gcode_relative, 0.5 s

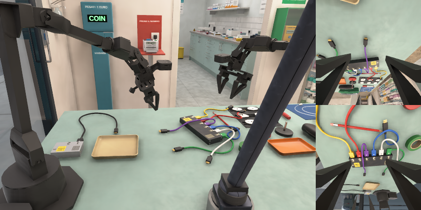R 444 -116 146, -14 33 -93, -92 -39 0, 66. L 374 174 129, 15 -38 -91, 97 23 7, 66. Camera -354 178 426, 92 -2 -38, -2 -100 1

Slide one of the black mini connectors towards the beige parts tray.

M2
